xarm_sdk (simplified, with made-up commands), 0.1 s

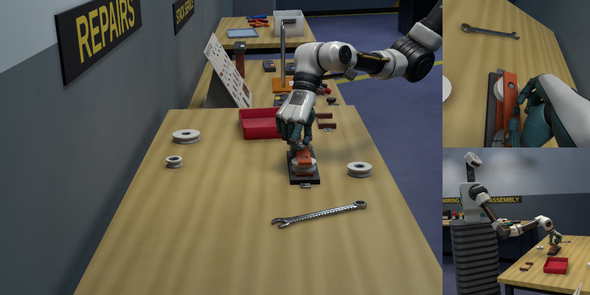R 527 -347 49, -1 0 -100, 95 31 -1, 13, tips 17 27 106, 17 67 108, 6 44 70, -10 41 61, -21 40 55. Base. Camera 1541 540 534, -62 -71 -33, -75 66 -4
arm.set_servo_cartesian([527.3, -346.5, 48.6, -179.6, 0.0, 108.1])
arm.set_gripper_position(118)
arm.move_thumb(17.4, 26.8, 106.4)
arm.move_index(17.4, 66.9, 108.0)
arm.move_middle(6.5, 43.6, 70.3)
arm.move_ring(-9.9, 40.5, 61.3)
arm.move_little(-21.5, 39.7, 55.4)
base.move(0.0, 0.0, 0.0)

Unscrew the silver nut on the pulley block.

arm.set_servo_cartesian([526.5, -346.2, 47.8, -179.7, 0.0, 80.4])
arm.move_thumb(17.3, 26.6, 106.9)
arm.move_index(17.4, 67.4, 108.1)
arm.move_middle(6.5, 43.6, 74.0)
arm.move_ring(-9.9, 40.5, 62.9)
arm.move_little(-21.5, 39.6, 56.6)
base.move(0.1, 0.0, 0.0)
